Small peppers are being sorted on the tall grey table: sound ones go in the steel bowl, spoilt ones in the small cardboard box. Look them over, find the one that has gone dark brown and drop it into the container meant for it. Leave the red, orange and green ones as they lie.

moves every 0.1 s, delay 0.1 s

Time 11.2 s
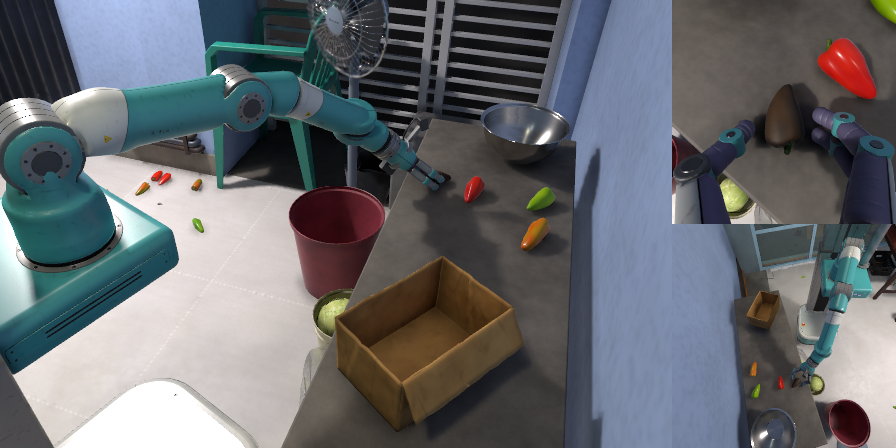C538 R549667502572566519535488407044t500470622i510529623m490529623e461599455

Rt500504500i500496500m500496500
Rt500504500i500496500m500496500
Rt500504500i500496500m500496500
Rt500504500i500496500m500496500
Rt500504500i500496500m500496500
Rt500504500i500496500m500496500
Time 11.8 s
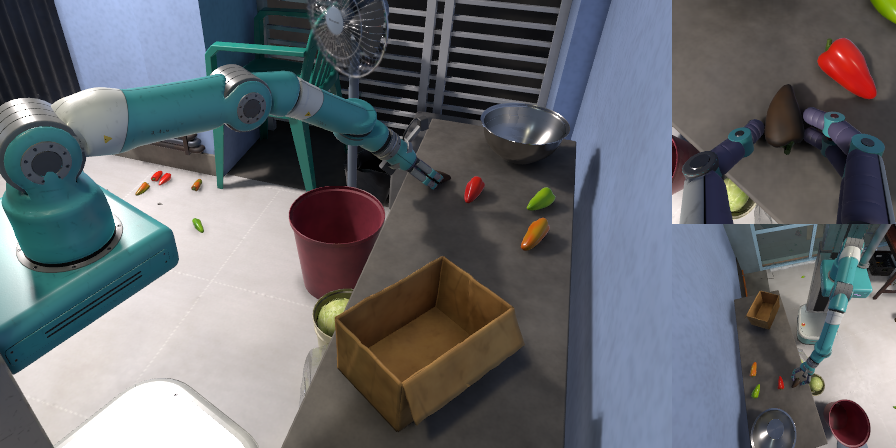C538 R549667502572566519535488407030t500477622i510522623m490522623e461599455

Rt500504500i500496500m500496500
Rt500502500i500496500m500499500
Rt500499500i500496500m500501500
Rt500501500i500499500m500499500
Rt500505499i500498499m500495499
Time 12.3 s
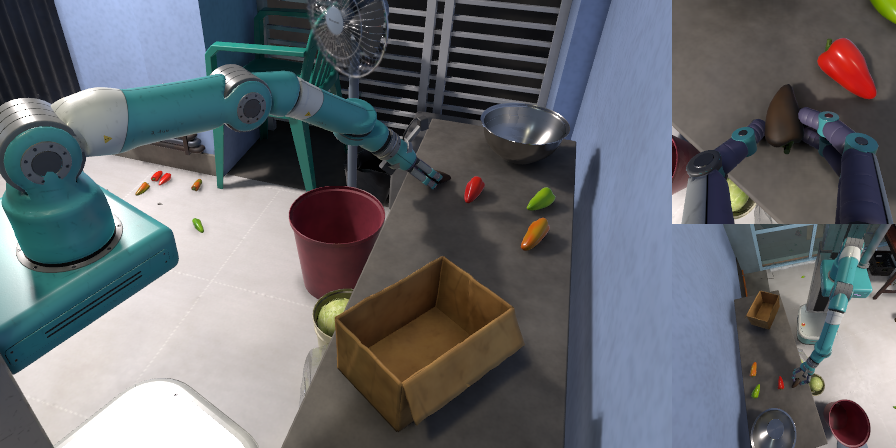C538 R549667502572566519535488407026t500479622i510518623m490520623e461599455

Rt500508498i500497499m500494499
Rt500506498i500497499m500496499
R500499500t500506498i500496499m500496499
R500490500501501501500m500495499
R500478498501503502500t500506499i500495499m500494499
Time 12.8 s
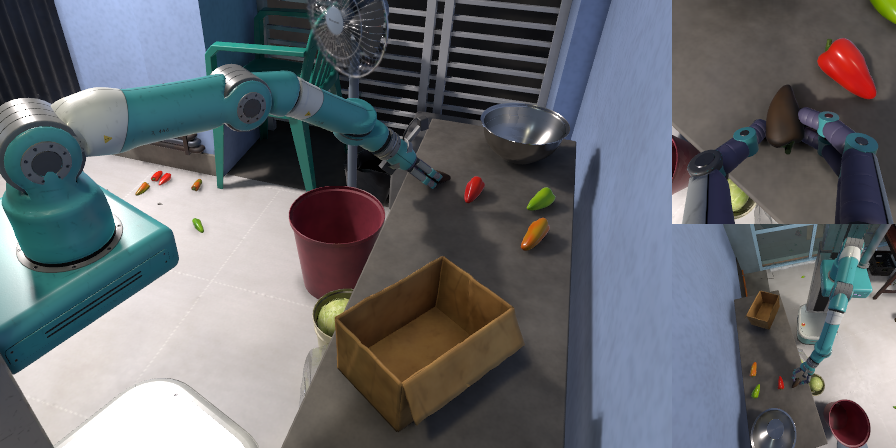C538 R549666502572567519535488407023t500481622i510518623m490519623e461599455

R499465491501505504500
R498458482501507505500t500507498
R496458471501508506500i500495498m500494498
R494463463501509507500t500508497i500494498m500493498
R493469458500509508500t500509497i500493498
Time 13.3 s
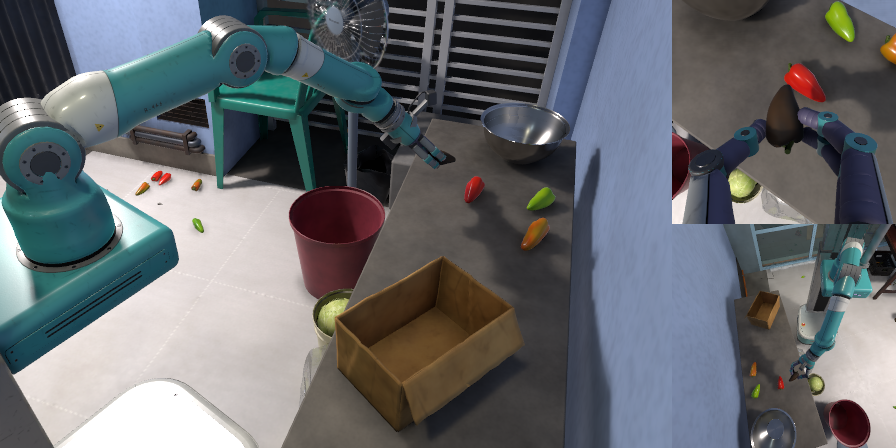C538 R548648493569572513526493404023t500481622i510517623m490519623e461580453

R493475454500509508500
R493480452500509508500
R493484450500509507500
R492487449500509507500
R492489449500509507500
